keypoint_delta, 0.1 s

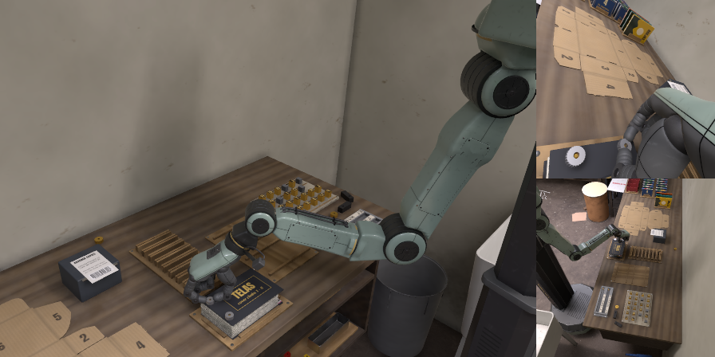R -117 848 905, 0 100 0, -99 0 -11, 5, tips 22 38 128, 24 71 131, 8 54 75, -13 52 68. Base. Camera 899, 2 48 88, 100 -3 0

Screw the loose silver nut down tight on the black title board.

R501501500495500494505500506t501510496i502489495m500499501r500499501
